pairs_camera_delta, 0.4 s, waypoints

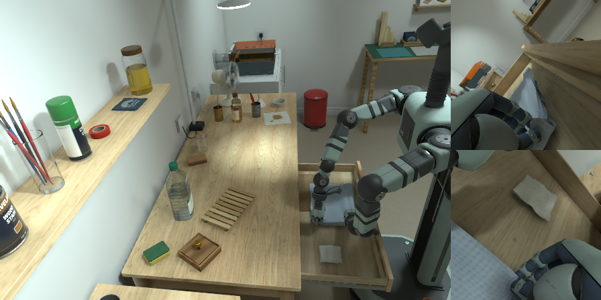R 439 328 1532, 17 70 70, -32 71 -63, 0, tips 14 39 102, 17 50 106, 2 47 104, -10 43 102. L 573 330 1500, 16 59 79, -13 80 -58, 0, tips 14 -39 101, 17 -51 105, 2 -48 104, -11 -45 103. Base. Camera 1858, -10 -83 -54

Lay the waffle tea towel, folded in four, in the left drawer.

R: position x=-1 y=+11 z=-10 rotation rx=-0.1 ry=-0.1 rz=+0.0 thumb thumb_x=+5 thumb_y=+30 thumb_z=-20 index index_x=-1 index_y=-23 index_z=-11 middle middle_x=+2 middle_y=-9 middle_z=-5 ring ring_x=+0 ring_y=+1 ring_z=+0 | L: position x=-2 y=+11 z=-9 rotation rx=-0.1 ry=+0.0 rz=+0.0 thumb thumb_x=+4 thumb_y=-27 thumb_z=-18 index index_x=-1 index_y=+22 index_z=-10 middle middle_x=+1 middle_y=+9 middle_z=-4 ring ring_x=+0 ring_y=-1 ring_z=+0 | base forward=+0 left=+0 turn_left=+0.0
